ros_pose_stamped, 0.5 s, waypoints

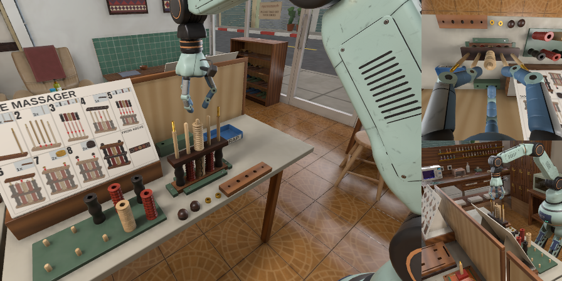R 551 3 1112, -1 1 -100, 49 87 0, 40, tips 0 -28 146, 25 14 147, -24 14 147. Base. Camera 31 322 1360, 69 -50 -53, -59 -80 -2
pose: {position: {x: 0.5506, y: 0.0026, z: 1.1120}, orientation: {x: -0.254, y: -0.967, z: -0.002, w: 0.006}}
gripper: {position: 0.0403}
thumb: {thumb_x: 0.0000, thumb_y: -0.0280, thumb_z: 0.1464}
index: {index_x: 0.0246, index_y: 0.0143, index_z: 0.1465}
middle: {middle_x: -0.0244, middle_y: 0.0140, middle_z: 0.1469}
base: {forward: 0.0000, left: 0.0000, turn_left: 0.000}

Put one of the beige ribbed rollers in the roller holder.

pose: {position: {x: 0.5518, y: -0.0015, z: 1.0344}, orientation: {x: -0.263, y: -0.965, z: 0.000, w: 0.002}}
gripper: {position: 0.0399}
thumb: {thumb_x: 0.0000, thumb_y: -0.0281, thumb_z: 0.1463}
index: {index_x: 0.0247, index_y: 0.0139, index_z: 0.1465}
middle: {middle_x: -0.0242, middle_y: 0.0140, middle_z: 0.1470}
base: {forward: 0.0002, left: 0.0000, turn_left: 0.000}
